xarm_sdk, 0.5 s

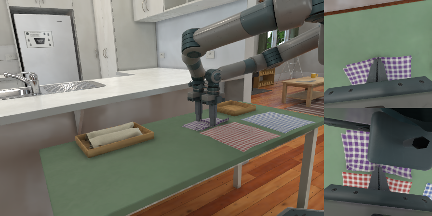R 563 179 14, 1 1 -100, 1 -100 -1, 2. L 675 179 14, 0 0 -100, 1 -100 0, 2. Base. Camera -260 1013 413, 82 -51 -25, -54 -84 -5
right.set_servo_cartesian([563.0, 179.2, 13.7, -179.7, -0.5, 0.8])
right.set_gripper_position(11)
left.set_servo_cartesian([674.5, 179.1, 13.7, 179.8, 0.1, 0.6])
left.set_gripper_position(13)
base.move(0.0, 0.0, 0.0)

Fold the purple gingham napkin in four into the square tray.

right.set_servo_cartesian([562.7, 178.3, 30.5, -180.0, 0.0, 0.7])
right.set_gripper_position(10)
left.set_servo_cartesian([674.6, 179.6, 30.3, 179.8, 0.0, 0.7])
left.set_gripper_position(1)
base.move(0.0, 0.1, 0.0)
